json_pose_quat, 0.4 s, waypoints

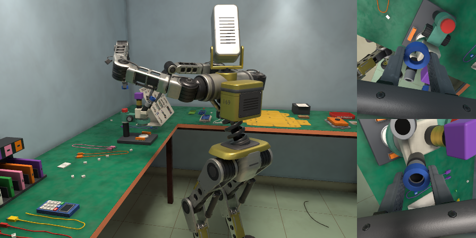R 462 184 256, 36 39 -85, 59 62 53, 35. L 475 345 343, 0 0 -100, 87 -49 0, 35. Base. Camera -917 867 540, 82 -51 -26, -53 -85 -1
{"right": {"position": [0.462, 0.184, 0.256], "rotation": [0.098, 0.356, 0.894, 0.255], "gripper": 0.035}, "left": {"position": [0.475, 0.345, 0.343], "rotation": [0.000, -0.865, -0.503, 0.000], "gripper": 0.035}, "base": [0.000, 0.000, 0.000]}

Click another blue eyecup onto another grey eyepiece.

{"right": {"position": [0.463, 0.185, 0.252], "gripper": 0.000}, "left": {"position": [0.475, 0.345, 0.342], "rotation": [0.000, -0.864, -0.503, 0.000], "gripper": 0.000}}
